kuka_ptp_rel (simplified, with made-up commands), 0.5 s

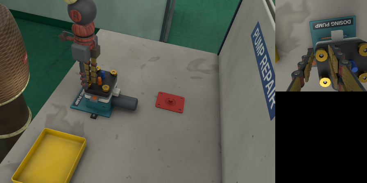R joints 26 18 36 100 0 26 0, 478 -217 152, 0 0 -100, 44 90 0, 32. Torso joints 362. Camera 525 -852 737, 16 69 -71, 99 -13 10

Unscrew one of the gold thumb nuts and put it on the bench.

PTP_REL {A1 0.09, A2 -0.04, A3 0.16, A4 -0.01, A5 0.28, A6 -0.21, A7 59.29}
